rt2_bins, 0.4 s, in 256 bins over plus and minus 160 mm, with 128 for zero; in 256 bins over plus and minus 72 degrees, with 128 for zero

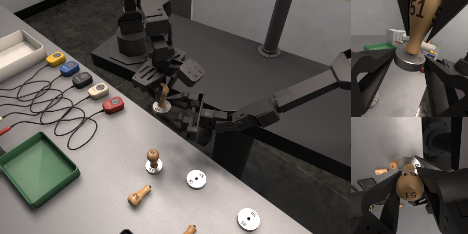R 375 -117 222, 2 2 -100, -100 10 -2, 27. L 376 -114 178, 35 -94 1, -94 -35 -2, 49. Camera 796 194 756, -54 -35 -76, -53 85 -1

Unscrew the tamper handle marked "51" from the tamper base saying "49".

0 128 128 128 125 127 218 191 127 128 128 128 128 128 106
